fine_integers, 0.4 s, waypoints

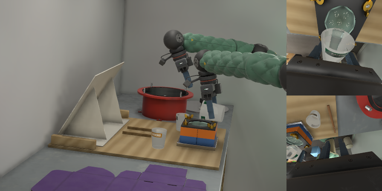R 683 -542 203, -40 13 -91, -31 -95 0, 28. L 662 -269 141, -21 13 -97, -50 -87 -1, 67. Base. Camera 1301 1446 576, -20 -96 -21, -98 19 7
68344,-54198,20313,-29692,4758,6496,2770,66205,-26870,14066,-29441,7896,3701,6713,0,0,0

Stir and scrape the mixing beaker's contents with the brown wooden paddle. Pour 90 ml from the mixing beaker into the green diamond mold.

68329,-54208,20320,-29701,4759,6488,2770,66192,-26877,14077,-29441,7898,3704,6400,6,6,-3
